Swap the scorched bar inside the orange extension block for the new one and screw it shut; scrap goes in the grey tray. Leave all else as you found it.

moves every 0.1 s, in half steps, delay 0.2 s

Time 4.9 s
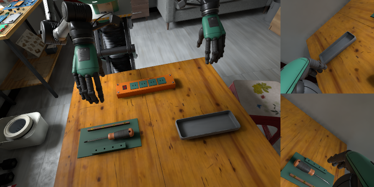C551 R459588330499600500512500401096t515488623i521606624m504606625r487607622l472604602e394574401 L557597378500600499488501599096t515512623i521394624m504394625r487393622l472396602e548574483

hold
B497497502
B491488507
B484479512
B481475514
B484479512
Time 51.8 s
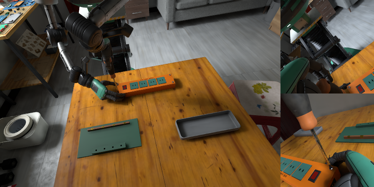C551 R461635366577555533540500408068t516506625i524591625m507589625r490543556l478542551e367599442 L461587358496600504517504402024t514473624i523434625m506433626r490457556l479462554e502530402

L501504503498450499500
L501504503498434499500e567500520
L501504503500420500500
L501504503500404500500e597496543
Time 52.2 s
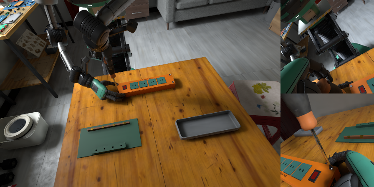C551 R461635366577555533540500408068t515506625i524591625m507589625r490543556l478542551e367599442 L461587358496600502542504409024t514473624i523434625m506433626r490457556l479462554e511530405

L500504504500394500500
L500504504500388500500e603486567
L499504504500388500500
L499506504500388500500e570464562
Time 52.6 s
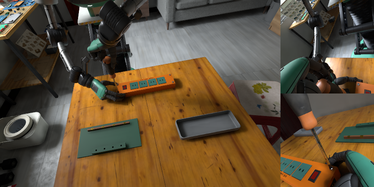C551 R461635366577555533540500408068t515506625i524591625m507589625r490543556l478542551e367599442 L461586359496600498593503464024t514473624i523434625m506433626r490457556l479462554e531528415

L497506503500392500500e550448552
L499504504499406502500e526434536
L499506502499424502500
L499506502500436500500
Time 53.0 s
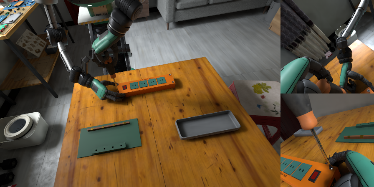C551 R461635366577555533540500408068t515506625i524591625m507589625r490543556l478542551e367599442 L460586359498600496596503529024t514473624i523435625m506433626r490457556l479462554e541518425

L499506504500438500500e488456502
Re502500501 L497506503501438498500e497488501
L497506501501436498500e505524498
L498508499501434498500e503546488
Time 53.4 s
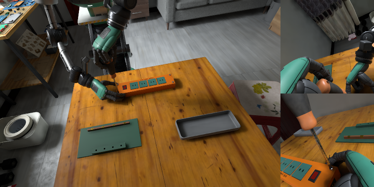C551 R461635366577555533540500408068t515506625i523591625m507589625r490543556l478542551e367599442 L460586359499600495569504572024t514473624i523435625m506433626r490457556l479462554e540510426

L500508500498418499500
L499508497499402497500
L497506497501390498500e436506440
L497506497501388498500
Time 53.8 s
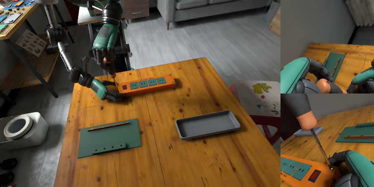C551 R461635366577555533540500408068t515506625i523591625m507589625r490543556l478542551e367599442 L460586359501600495530504595024t514473624i523435625m506433626r490457556l479462554e538516422

L499508497499388497500e409504436
L499508497500388496500e403504440
L499506497501388496500e400510448
L501508498501388496500e405512458
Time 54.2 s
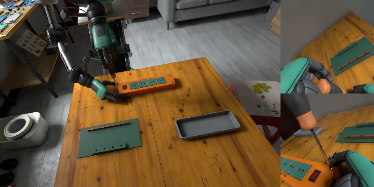C551 R461635366577555533540500408068t515506625i523591625m507589625r490543556l478542551e367599442 L460586358504600497454504589024t514473624i523435625m506433626r490457556l479462554e521517410

Rt501529496m500484498 L503506499501388498500e409508468
L503506499501390498500e417510476
L502506501501400498500e427500484
L502506501501412498500e435490489
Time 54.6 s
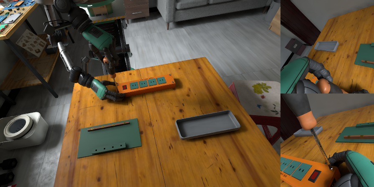C551 R461635366577555533540500408068t515506624i523591625m507589625r490543556l478542551e367599442 L460586357504600502403503522024t514473624i523435625m506433626r490457556l479462554e504518403

L503506499501432498500
L503504499501450498500
L502498501500474500500
L502490501500494500500
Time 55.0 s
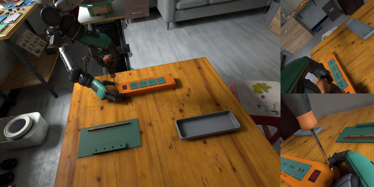C551 R461635366577555533539500408068t515506624i523591625m507589625r490543556l478542551e367599442 L460586357503600504403504476024t514473624i523435625m506433626r490457556l479462554e495518402

L499488502500510500500
L497492501500524500500
L497496501500548500500
L499498502500570500500
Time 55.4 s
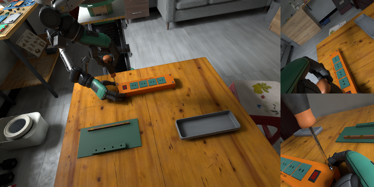C551 R461635366577555533539500408068t515506624i524591625m507589625r490543556l478542551e367599442 L460585357503600504404504474024t514473624i523434625m506433626r490457556l479462554e496517402

R500498500 L499498502500592500500
L499500502500606500500e560460522
L499500504502614501500
L498498506502616501500e580462536
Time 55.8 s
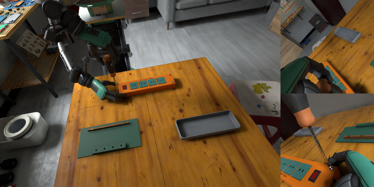C551 R461635366577555533539500408068t515506624i524591625m507589625r490543556l478542551e367599442 L460585357505600501407504536024t514473624i523434625m506433626r490457556l479462554e504511405

L498498506499616502500
L500498506499616502500e591482551
L500500506501616503500
L500498504501614503500e592502562
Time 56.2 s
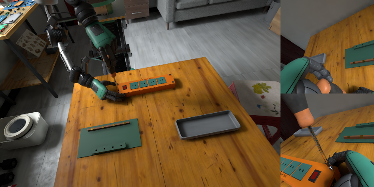C551 R461635366577555533539500408068t515506624i524591625m507589625r490543556l478542551e367599442 L459585358505600498463504593024t514473624i523434625m506433626r490457556l479462554e521506413

L503500503500608504500e574506557
L504498501500600504500
L504498501500588504500e534496535
L504498500499574504500
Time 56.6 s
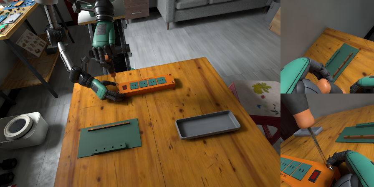C551 R461635366577555533539500408068t515506624i524591625m507589625r490543556l478542551e367599442 L459585359502600496539503592024t514473624i523434625m506433626r490457556l479462554e536506424

L503496497499564502500e517516511
L504496495499560502500
L503498497501564503500
L505500498501570503500
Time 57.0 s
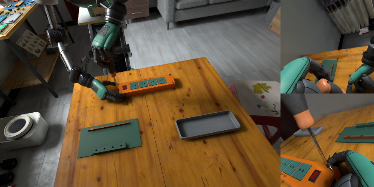C551 R461635366577555533540500408068t515506624i524591625m507589625r490543556l478542551e367599442 L460585359500600495574503567024t514473624i523434625m506433626r490457556l479462554e540508427

L503500499501574503500
L503500499499584502500
L503498499500600500500e458550453
L503498499500614500500
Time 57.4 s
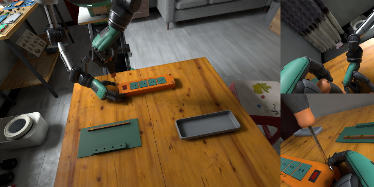C551 R461635366577555533539500408068t515506624i524591625m507589625r490543556l478542551e367599442 L460585359497600496597504524024t514473624i523434625m506433626r490457556l479462554e540522423

L501498498501618503500e410524428
L499500497502616501500
L500498496500614500500
L499498497501604498500e392502453
